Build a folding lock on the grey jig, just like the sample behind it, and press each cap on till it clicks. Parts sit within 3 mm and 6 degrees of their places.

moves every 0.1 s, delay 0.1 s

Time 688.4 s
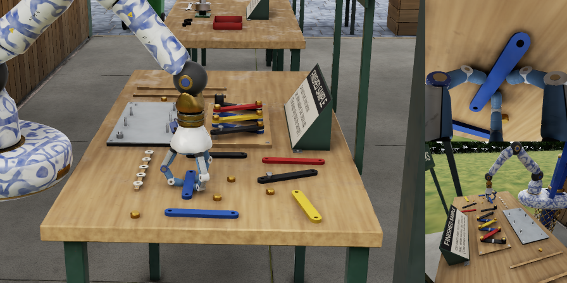C519 R488652619501600500600499496032t500475632i520512632m481512632e429535633

Ri501501501m503497501
R499503501m504497501
hold
Rm501499501
Rt500503500i497498499m501499499
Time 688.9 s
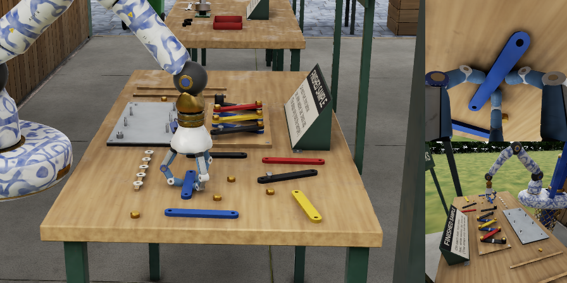C519 R488652619502600500600498496030t500474632i520512632m484510632e429535633

Rt500505499i495496498m503498498
Rt500506498i493495496m506496496
hold
Rt500506499i495496498m505495497
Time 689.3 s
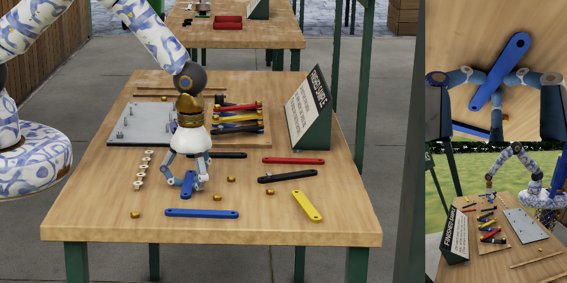C519 R487652619501600500600499496025t500475631i516511630m486510631e429535633

Ri497496499
hold
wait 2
R500505501t500509497i495494496m506491495
R500508501t500512495i491491493m510489492
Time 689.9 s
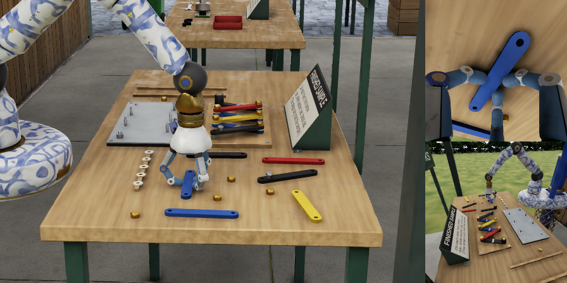C519 R487652619501600500600499496024t500476631i515511631m487511631e429535633

R501509500
R501510500t500511496i491492493m511490492
hold
hold
